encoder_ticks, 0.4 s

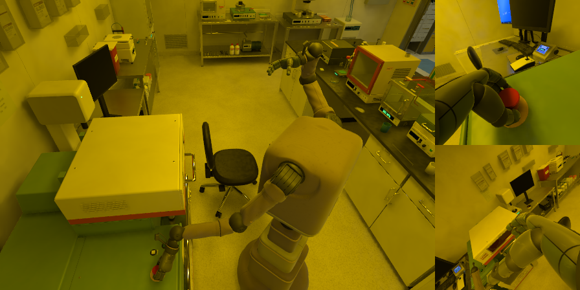R joints 117 35 -37 107 -80 92 -57, 292 -84 1712, -4 91 -42, 97 -7 -23, 83, tips 17 -11 104, 26 92 107, 7 92 107. L joints 21 25 44 62 144 66 -78, 338 762 1021, 35 33 -88, 68 -73 0, 34, tips 17 -15 106, 26 -65 107, 7 -65 107. Torso joints 578. Camera -179 980 2215, 47 -60 -65, -78 -63 1
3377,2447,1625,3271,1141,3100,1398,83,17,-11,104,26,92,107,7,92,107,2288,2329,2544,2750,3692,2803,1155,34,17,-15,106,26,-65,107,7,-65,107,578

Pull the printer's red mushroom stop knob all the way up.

3377,2449,1626,3272,1142,3100,1398,83,17,-11,104,26,92,107,7,92,107,2286,2327,2544,2756,3693,2805,1154,13,20,-50,94,26,-38,96,7,-48,102,578
